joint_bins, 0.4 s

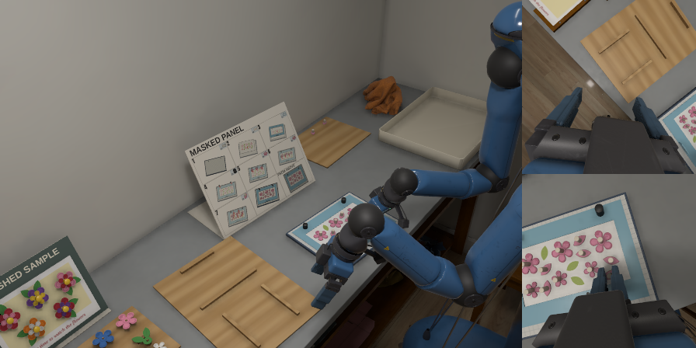R joints -27 -11 121 -27 -101 67, 396 -166 34, 31 -34 -89, -74 -68 0, 12. L joints 7 15 121 2 -111 -3, 546 263 183, 42 2 -91, 5 -100 0, 94. Torso joints 658. Base. Camera 536 1093 1107, 13 -80 -59, -99 -12 -4

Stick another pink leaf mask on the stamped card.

128 129 133 127 123 125 63 128 128 128 128 128 128 255 128 128 128 128
